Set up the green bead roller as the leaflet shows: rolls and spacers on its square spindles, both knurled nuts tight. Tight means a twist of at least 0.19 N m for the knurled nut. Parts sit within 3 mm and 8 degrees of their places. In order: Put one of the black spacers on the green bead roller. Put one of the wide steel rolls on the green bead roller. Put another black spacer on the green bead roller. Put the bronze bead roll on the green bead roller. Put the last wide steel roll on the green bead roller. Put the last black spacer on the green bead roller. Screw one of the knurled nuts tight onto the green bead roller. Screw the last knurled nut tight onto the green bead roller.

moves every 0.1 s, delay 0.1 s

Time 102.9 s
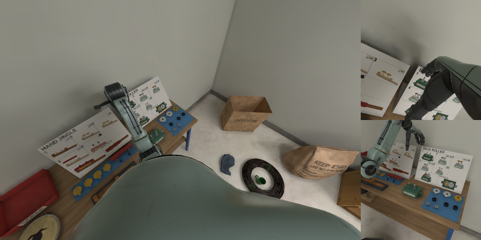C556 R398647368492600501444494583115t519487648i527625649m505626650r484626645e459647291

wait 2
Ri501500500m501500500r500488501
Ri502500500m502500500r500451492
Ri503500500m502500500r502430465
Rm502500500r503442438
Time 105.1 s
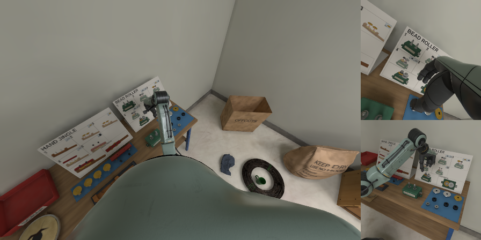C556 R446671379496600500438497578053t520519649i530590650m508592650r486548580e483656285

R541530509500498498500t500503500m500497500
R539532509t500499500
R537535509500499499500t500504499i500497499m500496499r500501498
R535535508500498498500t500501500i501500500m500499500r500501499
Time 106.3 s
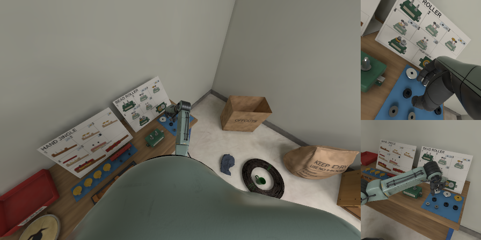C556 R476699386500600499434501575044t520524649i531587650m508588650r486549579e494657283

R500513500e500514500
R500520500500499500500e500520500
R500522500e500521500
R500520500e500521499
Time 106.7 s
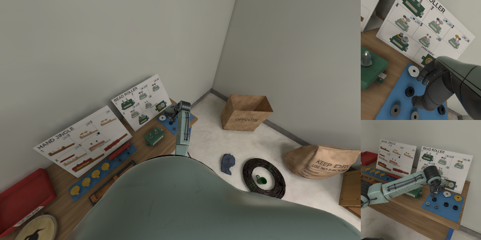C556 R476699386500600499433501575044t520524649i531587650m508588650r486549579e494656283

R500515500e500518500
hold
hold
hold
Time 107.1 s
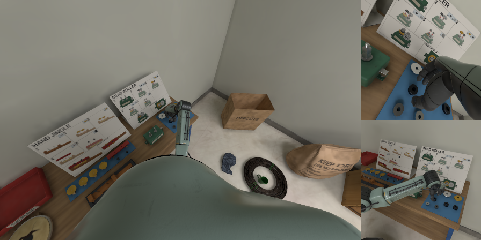C556 R476698386500600499433500575044t520524649i531587650m508588650r486549579e494657283

hold
R499502500
R496511501
R493520501
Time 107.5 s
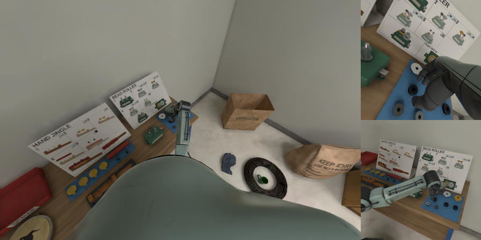C556 R475699386500600500433500575044t520524649i531587650m508588650r486549579e494657283

R495522501
R498518501501501500500
R500510500
hold
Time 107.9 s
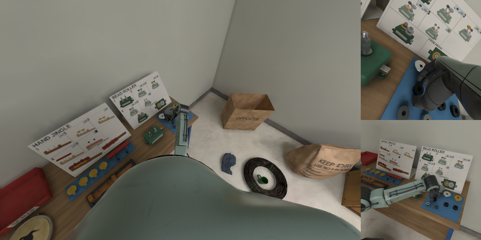C556 R474707387500600500434500575044t520524649i531587650m508588650r486549579e494658282

Ri499501500
Ri499500500
Rt500501500i499498500m500499500
Rt500505500i500495500m500495500
hold
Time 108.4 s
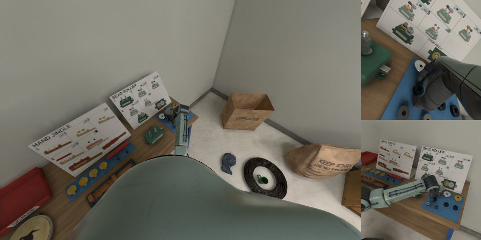C556 R474707387500600500434500575043t520525648i531587650m508587650r486549579e494658282

Ri500494500m500495500
Rt500505500i500495500m500495500
Rt500505500i500494500m500495500
Rt500505500i500494500m500495500
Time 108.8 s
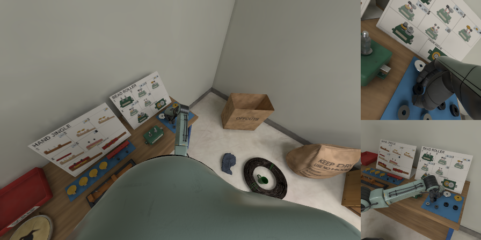C556 R474707387500600500434500575035t520527649i531582650m508581650r486549579e493658282

Rt500506500i500494500m500495500
Rt500507500i500494500m500495500
Rt500502500i500493500m501500500
Rt500509498i499496499m500498499
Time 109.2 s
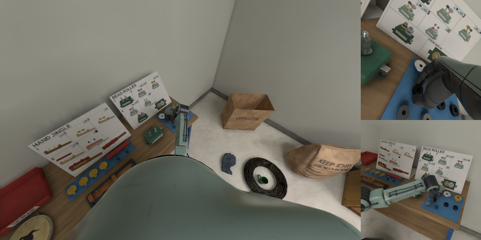C556 R474707387500600500434500575028t520528650i531576651m508576650r486549579e493658282

Rt500516496i499495497m500495497r500500497
Rt501522495i498493497m499493497
Rt502520495r500500496
Ri499491497m500492497r500500497
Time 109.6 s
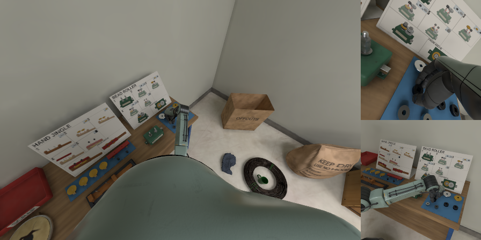C556 R474707387500600500434500575026t519530649i531575650m508575649r486549577e493658282

Rr500500497
Rr500501497
R499503500
R499495499r500501497
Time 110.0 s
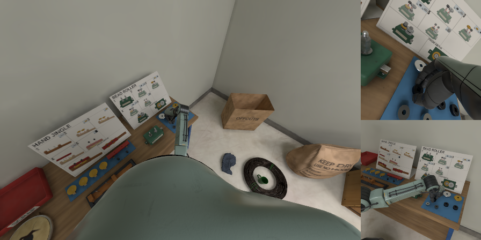C556 R474707387501600500434501575025t520530649i531575650m508575649r486549573e493658282

R497484498
R493471493500499500500r500501497
R488463486500498500500
R480464477500498500500
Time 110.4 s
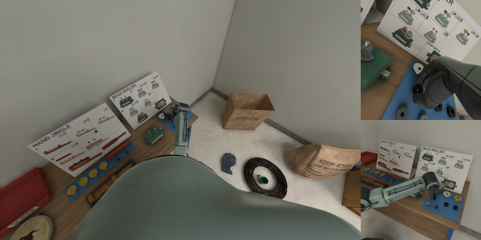C556 R472700385500600500434500575025t520530649i532575650m509575649r486550570e493658281

R474470471499498500500r500501498
R470475468499498500500
R468478466499498500500
R468481465499498500500
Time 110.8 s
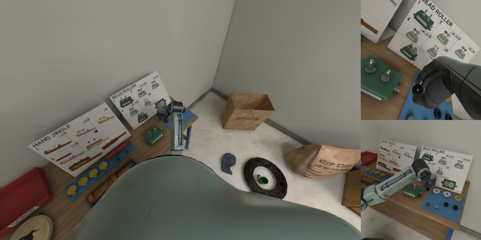C556 R462686374501600500432500573025t520530649i532575650m509575649r486552567e490661275

R468483464499498501500
R467488463499497501500
R467494465
R473501471499498500500
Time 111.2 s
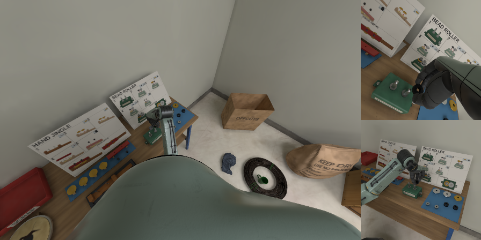C556 R448679358500600500429500571025t520530649i532575650m509575649r486552567e487663266

R480506478
R489505488
hold
hold
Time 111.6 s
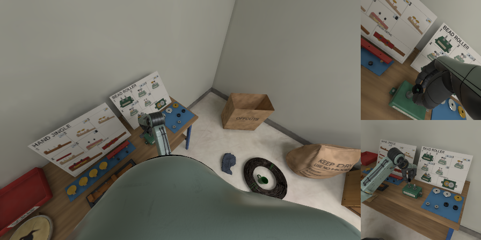C556 R439681348501600500428501570025t520530649i532575650m509575649r486552567e486665259

hold
R500504500501500500500
R500509500502500499500
R500513500
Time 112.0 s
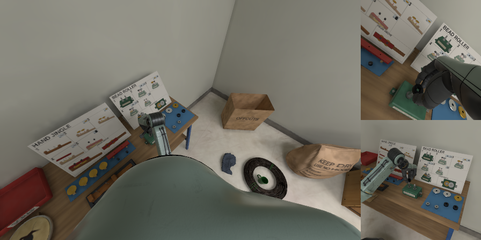C556 R439681348500600500428500569025t520530649i532575650m509575649r486552567e486665258

R500514500
R500514500
R500515500
R500515500t503519495
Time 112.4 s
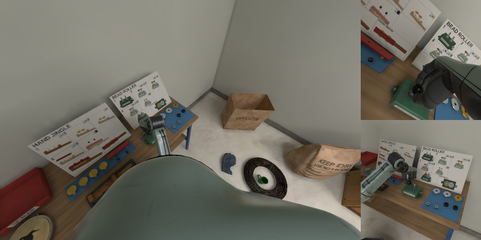C556 R439687348501600501428500569025t520530649i532575650m509575649r486552567e487665256

R500514500
R500511500
R500508500
hold
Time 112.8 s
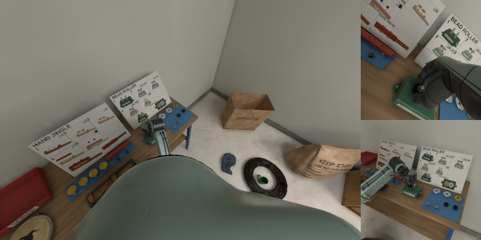C556 R439693348501600501428500569025t520531649i532575650m509575649r486552567e487666253

R499501500
hold
hold
R500501500t501510498i499495499m500496499
R500502500t500501500i500500501m500499500
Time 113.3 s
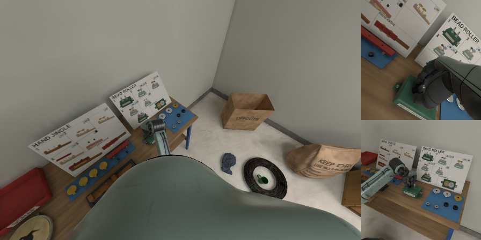C556 R439694349501600501428500569026t520530649i532575650m509575650r486552567e487666253

R500501500t500499500i500501500m500501500
R500498500
R500487500500501499500t500499500i500501499m500501500
R501475503500504500500i500501500m500501500
R504467513500510500500t500496500i500506500m500506500r500499502
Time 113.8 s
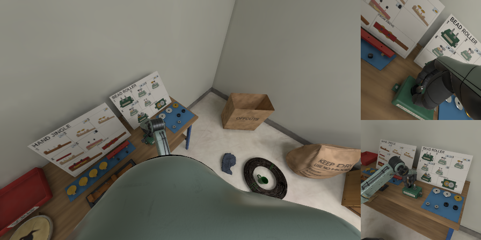C556 R439691349502600501429500570029t520528649i532577650m509577650r486552567e487666254

R509466526500515500500t500494500i499510500m500510500r500497507
R512478540499518500500t499492500i499512500m500512500r500497508
R515492549499519500500t499491500i499512500m500512500r500498508
R516499552500519500500t500490500i500511500m500511500r500500506
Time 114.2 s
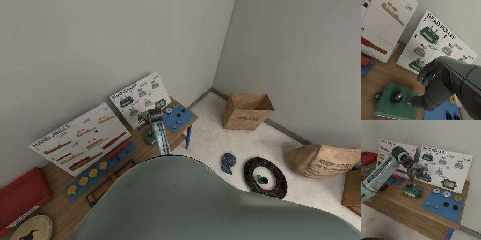C556 R443679362501600500447500585048t520521649i531588650m509588650r486549574e484663265

R517501551501519500500t500492500i500509500m500509500
R517505550501519500500
R516511549501518500500t500499500
R514522545501518500500r500500501
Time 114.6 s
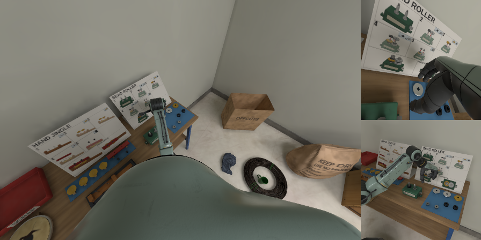C556 R450681384501600499473501596067t519512649i531599650m509599650r486549579e482658279

R512532538501519500500
R508537524501519500500
R503536511502517500500
R500523504502511500500
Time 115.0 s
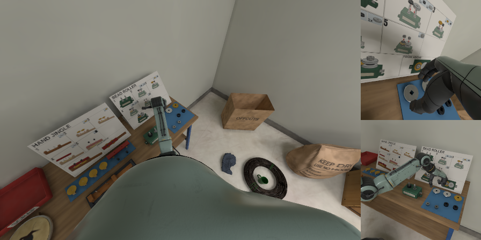C556 R454694398500600498501502600067t519513649i531599650m509599650r486549580e480654287

hold
hold
hold
hold
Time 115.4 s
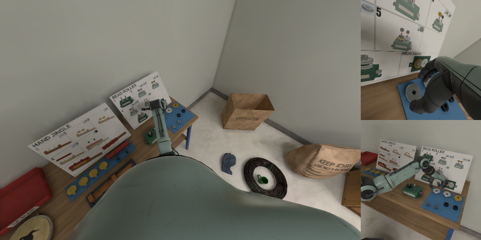C556 R454698399500600499508501600067t519513649i531599650m509599650r486549580e479655287

R501512500
R501522500
R501523500
R501517500
